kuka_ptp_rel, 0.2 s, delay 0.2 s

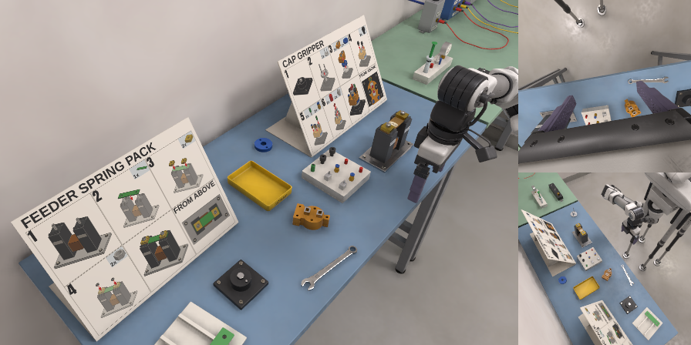R joints 55 106 -50 124 -52 111 -98, 530 58 1108, 0 0 -100, 0 100 0, 110. Torso joints 580. Base. Camera 390 767 1736, 47 -55 -69, -76 -65 0

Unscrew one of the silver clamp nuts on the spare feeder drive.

PTP_REL {A1 0.02, A2 0.02, A3 0.06, A4 0.03, A5 0.04, A6 0.00, A7 0.03}
SET_base({forward 20.2, left 26.7, turn_left -0.58})
